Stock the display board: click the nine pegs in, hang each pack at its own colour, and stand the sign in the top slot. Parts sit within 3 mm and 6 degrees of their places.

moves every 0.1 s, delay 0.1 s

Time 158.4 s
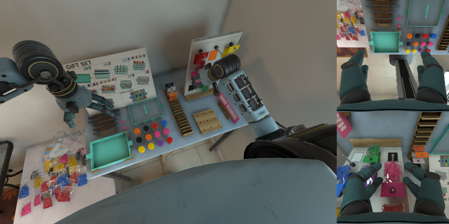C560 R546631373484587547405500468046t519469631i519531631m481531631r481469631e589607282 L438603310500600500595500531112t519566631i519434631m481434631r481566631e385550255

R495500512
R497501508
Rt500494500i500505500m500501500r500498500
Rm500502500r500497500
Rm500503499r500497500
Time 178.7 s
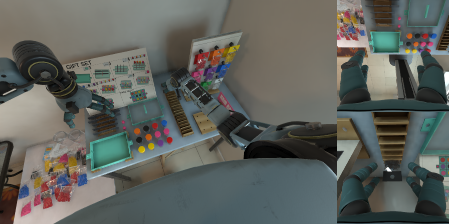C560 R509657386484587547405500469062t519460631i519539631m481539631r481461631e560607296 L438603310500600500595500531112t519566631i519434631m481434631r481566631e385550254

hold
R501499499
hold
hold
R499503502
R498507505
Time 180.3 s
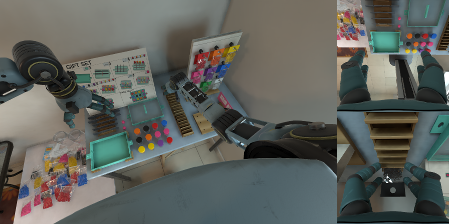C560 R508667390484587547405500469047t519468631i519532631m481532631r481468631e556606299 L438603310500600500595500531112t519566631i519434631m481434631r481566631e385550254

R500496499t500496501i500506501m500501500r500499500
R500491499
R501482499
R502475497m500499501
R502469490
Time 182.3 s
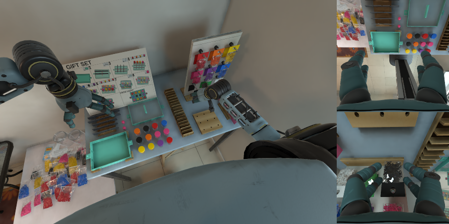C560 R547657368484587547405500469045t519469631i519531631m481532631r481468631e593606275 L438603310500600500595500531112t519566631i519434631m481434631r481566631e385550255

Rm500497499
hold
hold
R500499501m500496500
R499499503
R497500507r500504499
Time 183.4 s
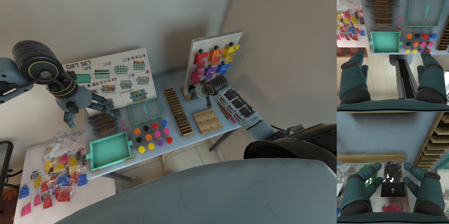C560 R545657374484587547405500469045t519469631i519531631m481532631r481469631e590607279 L438603310500600500595500531112t519566631i519434631m481434631r481566631e385550254

R497501507m500495499
R498501503t500494500i500506500m500501500r500498500
Rm500502500r500497499
Rm500503500r500496499
Rm500503500r500497500
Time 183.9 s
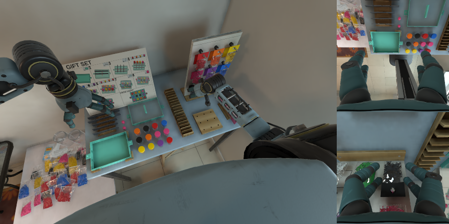C560 R544657377484587547405500469054t519464631i519535631m481533631r481467631e588607282 L438603310500600500595500531112t519566631i519434631m481434631r481566631e385550254

Rm500503500r500497500
hold
hold
Rm500501500
hold
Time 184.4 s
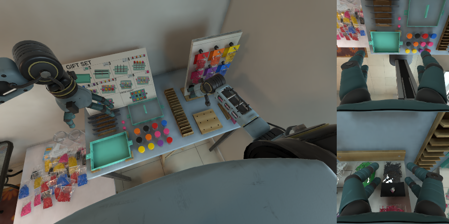C560 R544657377484587547405500469056t519464631i519536631m481536631r481464631e588607282 L438603310500600500595500531112t519566631i519434631m481434631r481566631e385550254

R501499497
R503499493
R508499486499500499500t500512500i500488500m500488500r500512500
R515498477498500499500e513498484
R527497470494500498500t500512500i500488500m500488500r500512500
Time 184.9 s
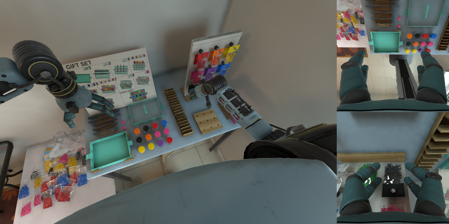C560 R546657374485587547405500468045t519470631i519531631m481531631r481469631e589607280 L438603310500600500595500531112t519566631i519434631m481434631r481566631e385550254

R540495467489500496500t500511500i500488500m500488500r500511500
R554493468484500494500t500505500i500495500m500495500r500504500
R564491470479500493500t500505500i500495500m500495500r500504500
R570491472477500492500t500502500i500498500r500501500e528475502
R572492473476500492500t500509497i500488496m500487496r500512497
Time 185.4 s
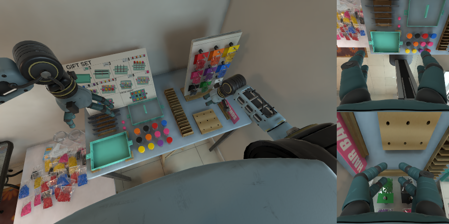C560 R563656361490594532405500469022t519481631i519520631m481520631r481479631e601601274 L438603310500600500595500531112t519566631i519434631m481434631r481566631e385550255

R568494475478500493500t500501500i500498500m500498500r500503500
R560498478482500494500
R547501482487500496500
R532503488493500497500
R518503493t500499500
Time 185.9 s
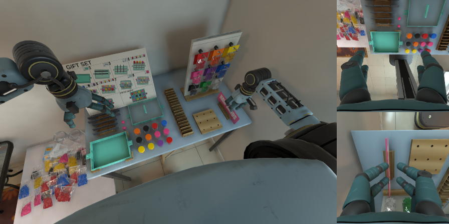C560 R592654350499600502405499468016t519484631i519516631m481516631r481483631e610591274 L438603310500600500595500531112t519566631i519434631m481434631r481566631e385550255

R508502496m500501500
R503500498499500499500
hold
hold
hold
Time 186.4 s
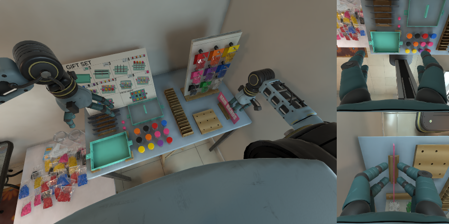C560 R596655349500600500405500468017t519483631i519516631m481517631r481483631e611590274 L438603310500600500595500531112t519566631i519434631m481434631r481566631e385550255

hold
R499499498
R498499498
hold
R499499499
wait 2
R499502499
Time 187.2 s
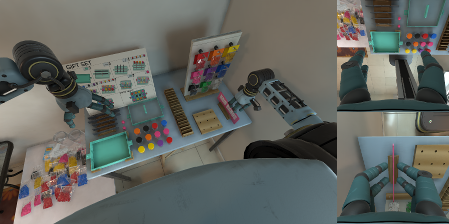C560 R595655348500600500405500468017t519483631i519516631m481517631r481483631e611590274 L438603310500600500595500531112t519566631i519434631m481434631r481566631e385550255

R498506499
R498513499
R498518500501500500500
R499518500
R499515499t500505500i500495500m500495500r500504500
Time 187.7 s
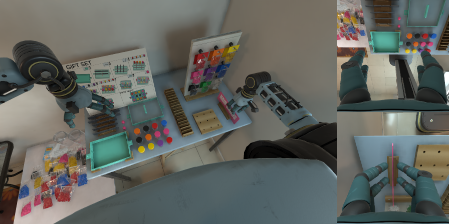C560 R595659349500600500405500468017t519483631i519517631m481517631r481483631e610591275 L438603310500600500595500531112t519566631i519434631m481434631r481566631e385550255

R500510499
Rt500505500i500495500m500495500r500504500
R500502499t500505500i500495500m500495500r500504500
Rt500505500i500495500m500495500r500504500
Rt500505500i500495500m500495500r500504500
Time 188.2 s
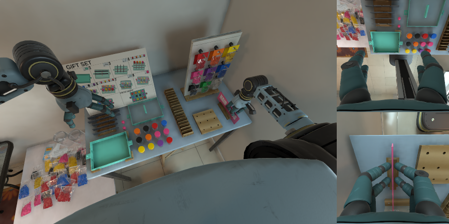C560 R595664349500600500405500468004t519490631i519510631m481511631r481488631e609593275 L438603310500600500595500531112t519566631i519434631m481434631r481566631e385550255

Rt500505500i500495500m500495500r500504500
Rt500500499i500500499m500498500r500504501
Rt500500499i500500499m500500499r500502500
Rt500508497i500490496m500490496r500507497
R500499499t500513495i500481492m500482491r500515492
R500496499t500516492i500476487m500476487r500521488
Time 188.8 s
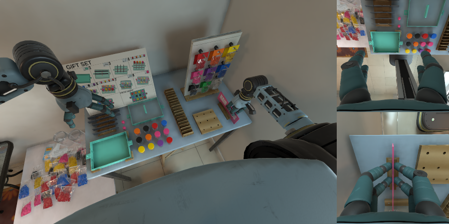C560 R595664349500600500405500468000t519493631i519508631m481508631r481492631e609593275 L438603310500600500595500531112t519566631i519434631m481434631r481566631e385550255

R500491499r500520488
R499481499m500478487
R499469499
R497455500500503500500
R496445502499507500500e507489504
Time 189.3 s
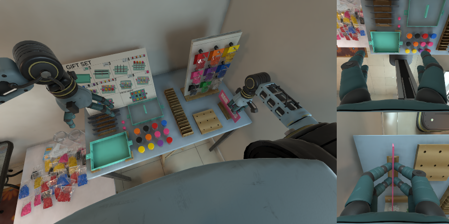C560 R595658349500600500405500468000t519494631i519507631m481506631r481493630e610591274 L438603310500600500595500531112t519566631i519434631m481434631r481566631e385550255

R493436504498516499500
R491433507497524499500
R488432510497532498500e504479526
R485434512498536497500e507467532
R482436513498539497500e508458534
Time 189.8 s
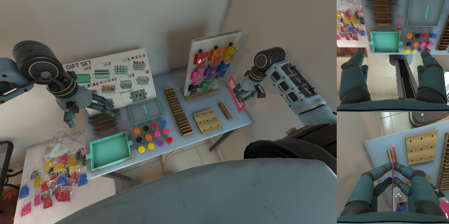C560 R592632352501600498400501494000t519494631i519507631m481506631r481493630e612585279 L438603310500600500595500531112t519566631i519434631m481434631r481566631e385550255

R479438515499540497500e503459535
R477440516500541498500e495466536
R475442518502541498500e487477536
R472444520503541498500e481482537
R469446522504541499500e479478537
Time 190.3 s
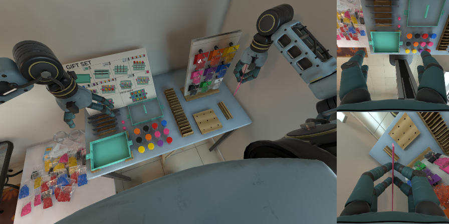C560 R583605359504600496414506551000t519494631i519507631m481506631r481493630e613570294 L438603310500600500595500531112t519566631i519434631m481434631r481566631e385550254

R466449524505539500500e478471536
R464450525505537500500e476466534
R461451529505531500500e471461534
R459453533504524500500e463460535
R457457538504514500500e453461535 Le500502501
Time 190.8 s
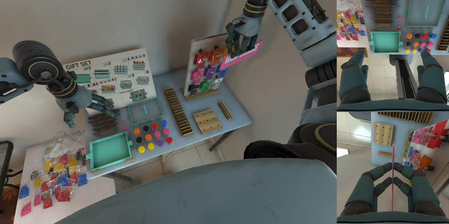C560 R568584370504600499456503590000t519494631i519507631m481506631r481493630e603558310 L438603310500600500595500531112t519566631i519434631m481434631r481566631e385550254

R457462541503507500500e446462531
R462470538e446464525
R470478533e449471518
R480486524
R488493515
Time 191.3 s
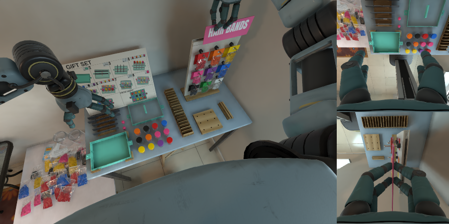C560 R552569387504600500469501595000t519494631i519507631m481506631r481493630e581541323 L438603310500600500595500531112t519566631i519434631m481434631r481566631e385550254

hold
hold
hold
hold
hold
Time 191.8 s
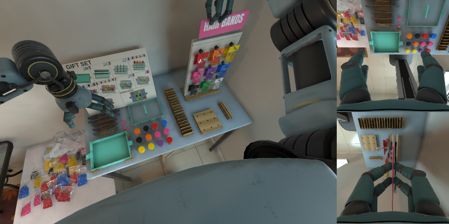C560 R548567391504600501469500595000t519494631i519507631m481506631r481493630e575539325 L438603310500600500595500531112t519566631i519434631m481434631r481566631e385550254

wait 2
R500501499
R500502500501499500500
R500503501501498501500
R500504501502498501500
R499504502
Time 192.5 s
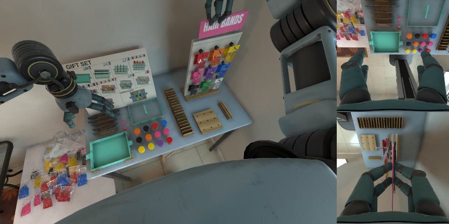C560 R548568392504600502467500595000t519494631i519507631m481506631r481493630e575539325 L438603310500600500595500531112t519566631i519434631m481434631r481566631e385550254

R499504502501499501500t500514493m500479488r500521488
R498503503
R498503503
R498503501
R498504499
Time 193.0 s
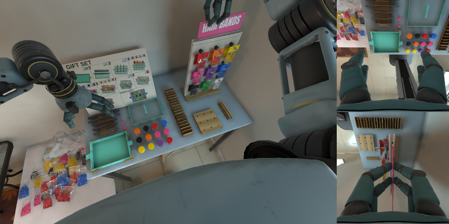C560 R548569394502600503466498594000t519494631i519507631m481506631r481493630e574540325 L438603310500600500595500531112t519566631i519434631m481434631r481566631e385550254

R499504497
R500505497
R500505497500499501500
R501506498
R501506498500500502500
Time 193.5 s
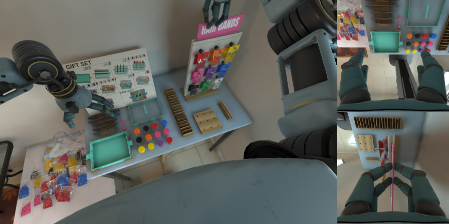C560 R547572394502600503466498594000t519494631i519507631m481506631r481493630e575541325 L438603310500600500595500531112t519566631i519434631m481434631r481566631e385550254

R502506498499500503500
R502505498
R502503499499500502500
hold
R500501499
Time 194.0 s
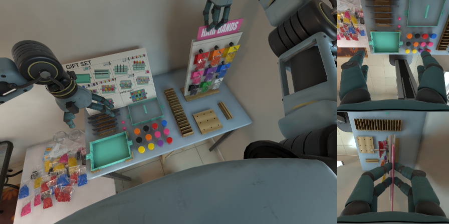C560 R548574394499600502466498594000t519494631i519507631m481506631r481493630e576543325 L438603310500600500595500531112t519566631i519434631m481434631r481566631e385550254

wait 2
Rt500507497i500488494m500489495r500511494
Rt500499500i500499500m500501500r500501500
Rt500498500i500502500m500502500r500498500
Rt500496500i500504500m500504500r500496500
Rt500490500i500510500m500510500r500490500
R500500498t500477500i500523499m500522500r500477500
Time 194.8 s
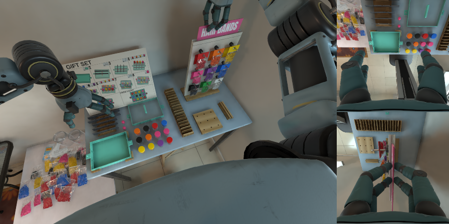C560 R548574394499600502466498594001t519492631i519509632m481508631r481491631e576543325 L438603310500600500595500531112t519566631i519434631m481434631r481566631e385550254

Rt500481500i500519499r500481500
Rr500488500
hold
hold
R500499499
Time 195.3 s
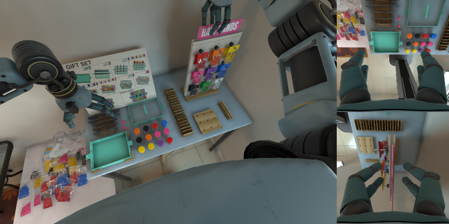C560 R548575394499600502466498594044t519470631i519530631m481529631r481470631e576543325 L438603310500600500595500531112t519566631i519434631m481434631r481566631e385550254

R500497498
R500493498
R500486498
R502481494t500488500i500512501m500512500r500487500
R505479487
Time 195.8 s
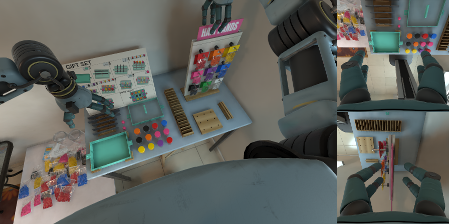C560 R548573394499600502466498594045t519469631i519531631m481531631r481470631e575542325 L438603310500600500595500531112t519566631i519434631m481434631r481566631e385550254

R510482477i500510500e524497491
R516488466e539498486
R521495456500500500500e550499479
R524500448e554503472
R524502447e549506470
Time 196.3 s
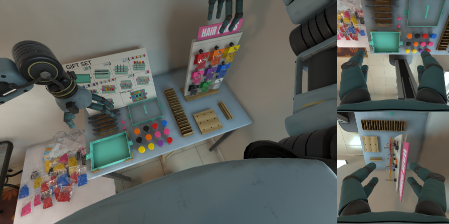C560 R552566386499600503466497594069t519458631i519543631m481542631r481458631e588540320 L438603310500600500595500531112t519566631i519434631m481434631r481566631e385550254

R523503449
R519502457
R514502468
R508501480
R503500489
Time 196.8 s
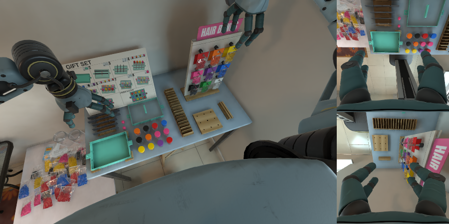C560 R562567364499600503466497594069t519457631i519543631m481542631r481457631e606543308 L438603310500600500595500531112t519566631i519434631m481434631r481566631e385550254

hold
hold
hold
hold
hold
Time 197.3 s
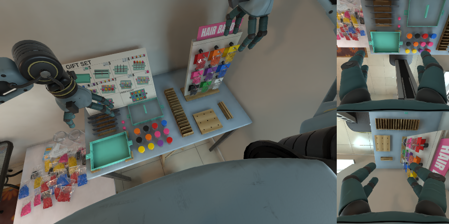C560 R562567362499600502466498594069t519457631i519543631m481542631r481457631e607543306 L438603310500600500595500531112t519566631i519434631m481434631r481566631e385550254

hold
hold
hold
hold
hold
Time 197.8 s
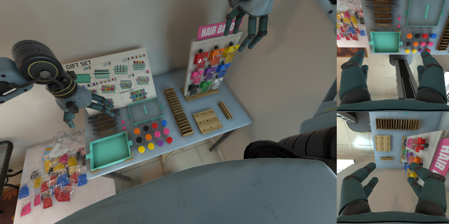C560 R562567362499600502466498594069t519457631i519543631m481542631r481457631e607543306 L438603310500600500595500531112t519566631i519434631m481434631r481566631e385550254

done
